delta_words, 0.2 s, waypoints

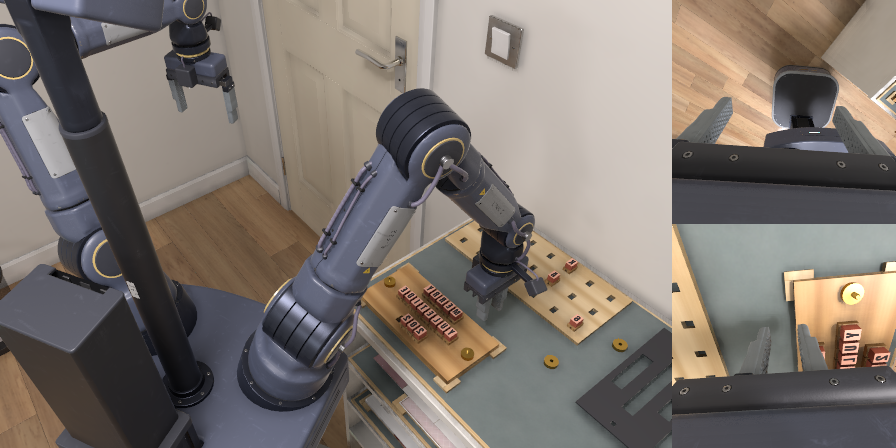R 240 910 722, 0 100 0, -81 0 -58, 29. L -293 652 1040, 0 100 0, 91 0 -41, 110. Base. Camera 984, -4 68 73, 100 5 0

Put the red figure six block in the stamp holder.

R right 54 down 4 near 1 tipaway 0 L right 0 B500500500
